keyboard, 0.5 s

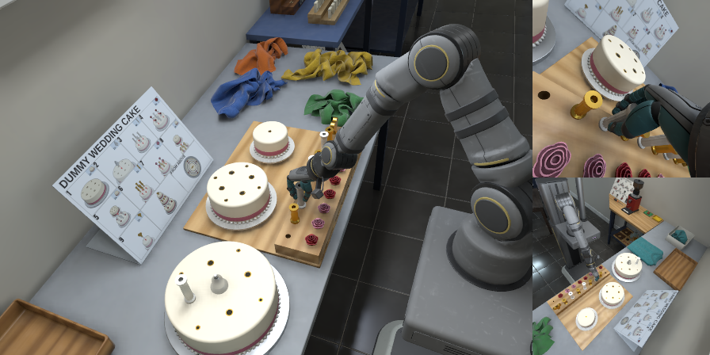R -1 813 731, 0 100 1, -79 -1 61, 13, tips 13 25 105, 20 51 106, 5 52 105. Base. Camera 902, -8 71 70, 99 11 0

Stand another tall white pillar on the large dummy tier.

> a1 r34 s1 x13 thumb 1 13 -5 index -1 -6 -2 middle 0 -4 -2
